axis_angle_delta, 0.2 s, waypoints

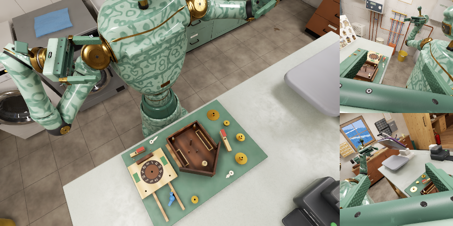R 250 -257 470, 53 84 -7, 82 -53 -22, 110. L 321 242 460, 4 -99 -16, -100 -5 4, 110. Base. Camera 677 -267 808, -42 22 -88, 56 82 -7

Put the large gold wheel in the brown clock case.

right position: -0.1 0.0 0.0
left position: -0.1 0.0 0.0
base: 2.4 1.7 -1.1
